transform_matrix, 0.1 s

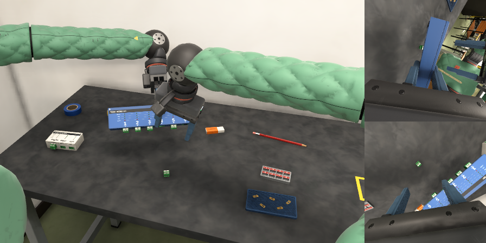R 654 -54 158, 17 24 -96, 7 96 25, 76. L 746 14 144, -64 -29 -71, -64 -29 71, 28. Camera 14 -279 627, 80 25 -55, 29 -96 -1
right matrix: -0.982 0.073 0.173 0.654 0.113 0.964 0.239 -0.054 -0.149 0.254 -0.956 0.158; gripper: 0.076
left matrix: 0.415 -0.643 -0.644 0.746 -0.910 -0.293 -0.294 0.014 0.000 0.708 -0.706 0.144; gripper: 0.028

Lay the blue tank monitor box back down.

right matrix: -0.877 0.351 0.329 0.682 0.454 0.828 0.328 -0.064 -0.158 0.437 -0.886 0.162; gripper: 0.080
left matrix: 0.414 -0.642 -0.646 0.746 -0.910 -0.292 -0.293 0.014 0.000 0.709 -0.705 0.144; gripper: 0.000
